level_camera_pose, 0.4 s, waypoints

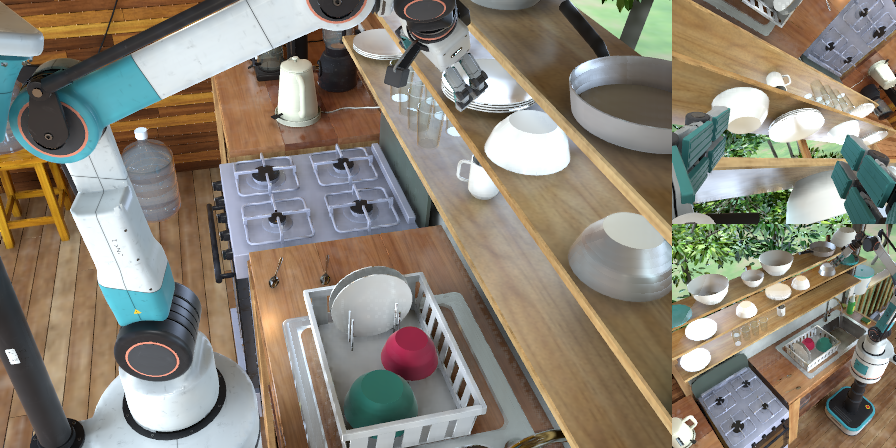R 163 452 934, 25 74 62, -60 -38 70, 105. Camera 1334, 0 62 78, 100 0 0
R541613483525574562440462570105

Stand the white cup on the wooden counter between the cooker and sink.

R545628499523582553415490552105
